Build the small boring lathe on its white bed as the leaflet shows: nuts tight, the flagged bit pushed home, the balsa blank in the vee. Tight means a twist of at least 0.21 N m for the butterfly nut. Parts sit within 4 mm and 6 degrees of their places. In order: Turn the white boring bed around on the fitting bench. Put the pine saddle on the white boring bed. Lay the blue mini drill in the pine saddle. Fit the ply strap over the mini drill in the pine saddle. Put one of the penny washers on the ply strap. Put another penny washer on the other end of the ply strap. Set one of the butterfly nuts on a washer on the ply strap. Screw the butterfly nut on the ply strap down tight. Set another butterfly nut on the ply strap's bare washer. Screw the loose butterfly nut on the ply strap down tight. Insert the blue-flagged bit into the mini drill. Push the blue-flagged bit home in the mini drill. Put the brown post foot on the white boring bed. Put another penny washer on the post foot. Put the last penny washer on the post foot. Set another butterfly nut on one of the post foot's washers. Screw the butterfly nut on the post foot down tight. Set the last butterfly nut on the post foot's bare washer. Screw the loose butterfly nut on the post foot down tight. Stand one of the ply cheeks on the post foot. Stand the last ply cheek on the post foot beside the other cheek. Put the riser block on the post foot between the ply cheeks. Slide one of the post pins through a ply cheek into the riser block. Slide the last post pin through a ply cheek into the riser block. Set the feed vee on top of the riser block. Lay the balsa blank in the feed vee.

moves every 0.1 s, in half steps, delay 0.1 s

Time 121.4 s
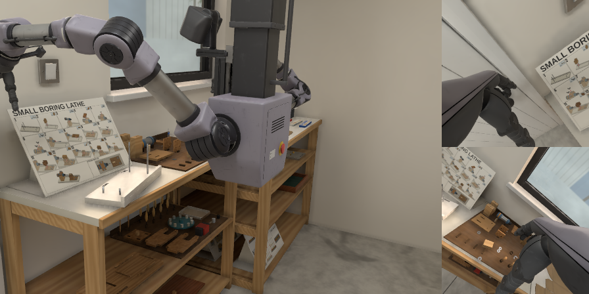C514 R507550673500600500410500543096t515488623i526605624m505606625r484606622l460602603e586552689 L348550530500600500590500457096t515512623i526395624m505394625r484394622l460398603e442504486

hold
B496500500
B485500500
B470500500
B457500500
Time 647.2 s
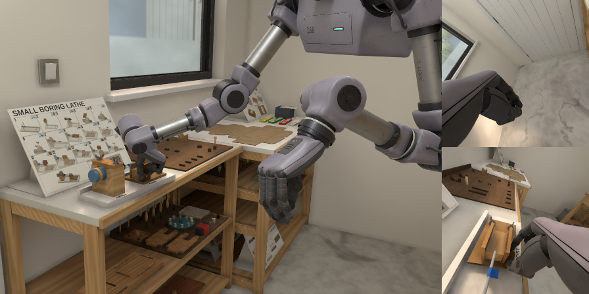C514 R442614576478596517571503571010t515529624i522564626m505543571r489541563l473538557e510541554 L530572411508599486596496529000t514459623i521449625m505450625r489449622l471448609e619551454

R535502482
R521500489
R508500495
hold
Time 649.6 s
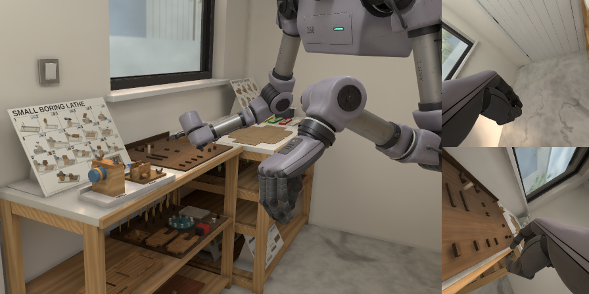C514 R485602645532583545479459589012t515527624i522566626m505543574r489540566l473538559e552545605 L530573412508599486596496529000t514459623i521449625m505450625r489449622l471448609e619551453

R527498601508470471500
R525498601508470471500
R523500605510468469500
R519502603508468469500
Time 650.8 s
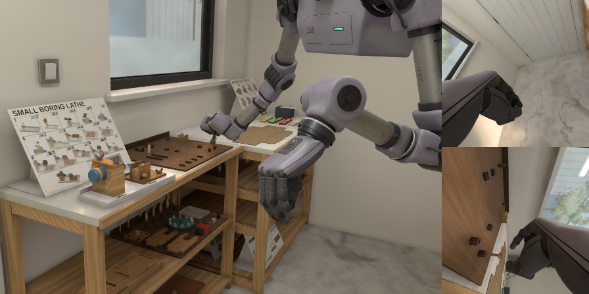C514 R496602703536551578417479551013t515527624i522566626m505543574r489540566l473538559e556529627 L530573412508599486596496529000t514459623i521449625m505450625r489449622l471448609e619551454

hold
hold
R499516512500500502500
R499532522
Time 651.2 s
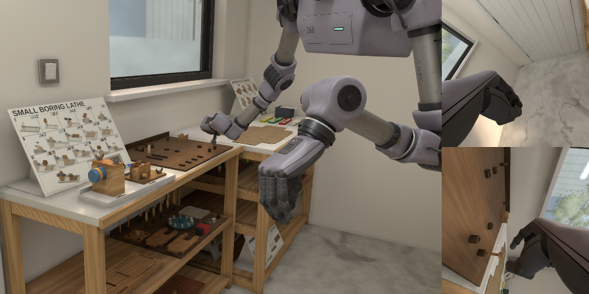C514 R496602705535550579416480550013t515527624i522566626m505543574r489540566l473538559e555529627 L530573411508599486596496529000t514459623i521449625m505450625r489449622l471448609e619551454

R504534526
R508524524
R507512516
R504504504500502500500
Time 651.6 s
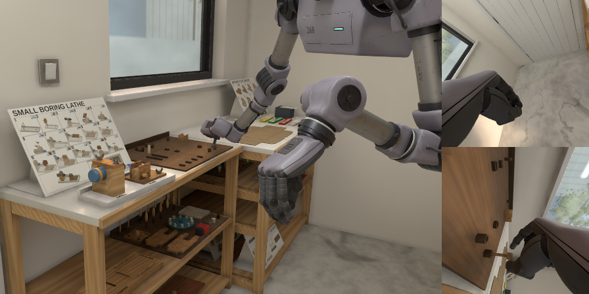C514 R497608710535550579416480550013t515527624i522566626m505543574r489540566l473538559e547533622 L530572411508599486596496529000t514459623i521449625m505450625r489449622l471448609e619551454

hold
hold
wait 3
R498498502
hold
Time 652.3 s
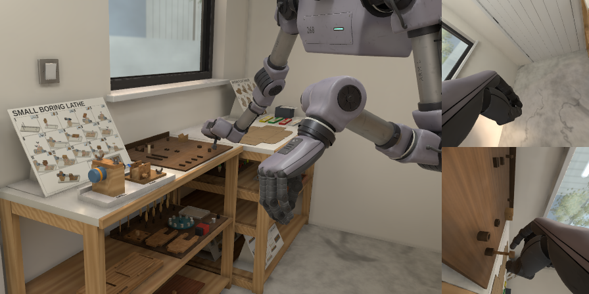C514 R498609710536550579416480551013t515527624i522566626m505543574r489540566l473538559e546534621 L530573411508599486596496529000t514459623i521449625m505450625r489449622l471448609e619551454

hold
hold
Rt500502500i500497500
Rt500505500i499494500
Rt500505500i499494500
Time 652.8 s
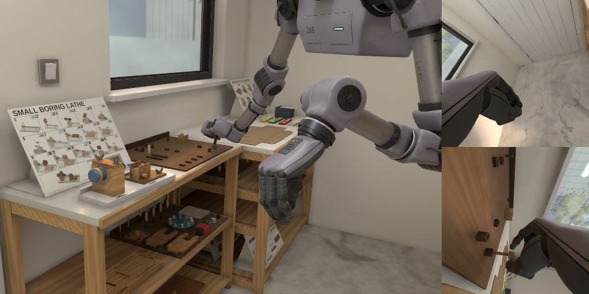C514 R497608710536550579416480551011t515528624i522564626m505543574r489540566l473538559e546533621 L530573411508599486596496529000t514459623i521449625m505450625r489449622l471448609e619551454

Rt500505500i499493499
Rt500504500i499493499
Rt500504500i499494500
Rt501503499i500497499
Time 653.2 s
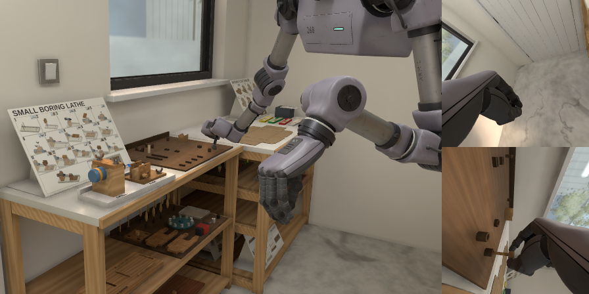C514 R497608710536550579416480551003t515532625i521558626m505543574r489540566l473538559e546533621 L530573411508599486596496529000t514459623i521449625m505450625r489449622l471448609e619551454

Rt501508497i499493496m500500498r500501498l500500498
Rt502513495i499488494m500500497r500500497
Rm500500497r500500497l500500497
Rm500500497r500500497
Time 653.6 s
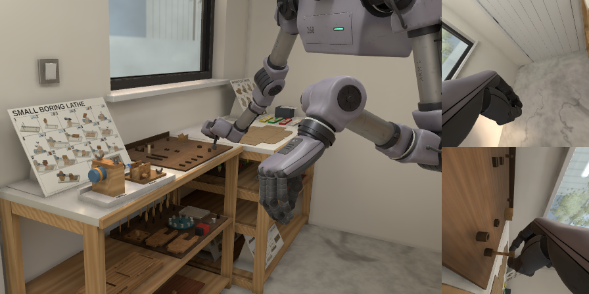C514 R497608710536550579416480551001t515534624i521557625m505544572r489540563l473538558e546533621 L530573411508599486596496529000t514459623i521449625m505450625r489449622l471448609e619551454

Rm500500497r500500497l500500498
Rm500500497r500500497l500500498
hold
Rm500500497r500501497l500501498
hold
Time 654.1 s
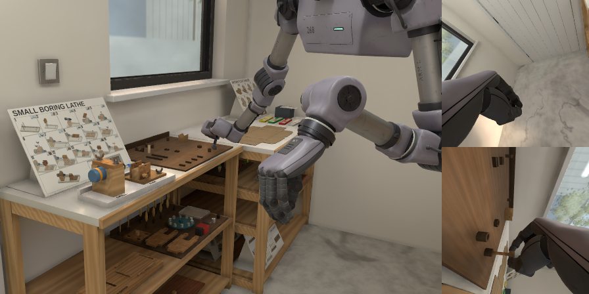C514 R497608710536550579416479551001t515534624i521557625m505544568r489540560l473538555e546533621 L530573411508599486596496529000t514459623i521449625m505450625r489449622l471448609e619551454

R500496500m500500497r500501498l500501498
R500490500
R502484502m500501498r500501499l500501498
R502480500
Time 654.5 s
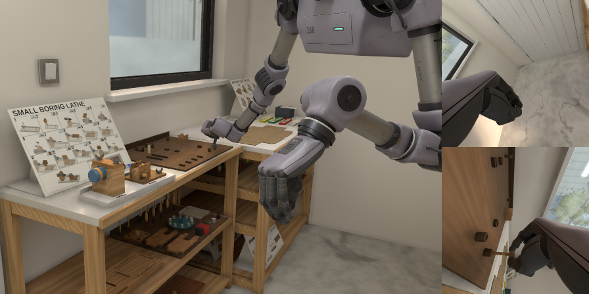C514 R497607710536550579416479551001t515534624i521557625m505544564r488541557l473539553e547533622 L530572411508599486596496529000t514459623i521449625m505450625r489449622l471448609e619551454

R500478500
R500478500
R500476500
R500480496500500502500
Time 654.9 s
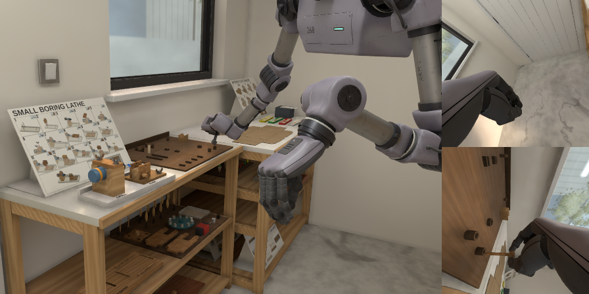C514 R497603710536550579416479551001t514534623i521557625m505545563r488542556l472540551e552529626 L530572411508599486596496529000t514459623i521449625m505450625r489449622l471448609e619551454

R490486471497506510500
R480492443491514521500
R471494420488520527500
R470494410486524531500
